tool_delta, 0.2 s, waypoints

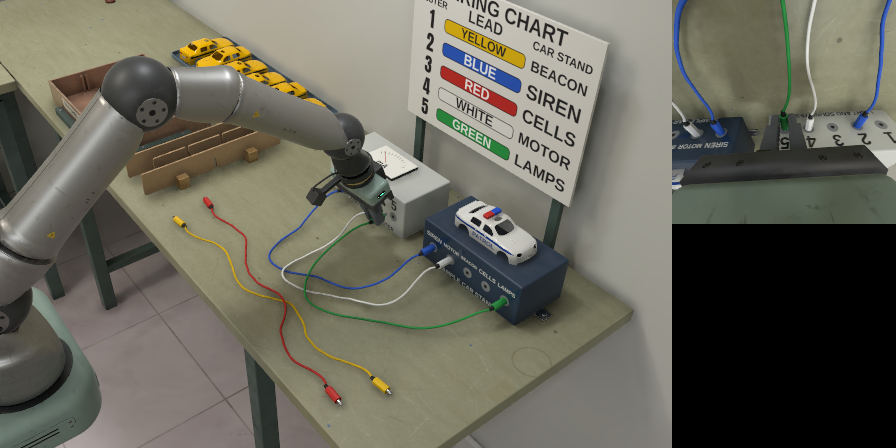R 71 854 1104, 28 93 24, -64 0 77, 12. Camera 919, 0 62 78, 100 0 0

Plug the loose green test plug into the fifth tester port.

R498498514503499505488
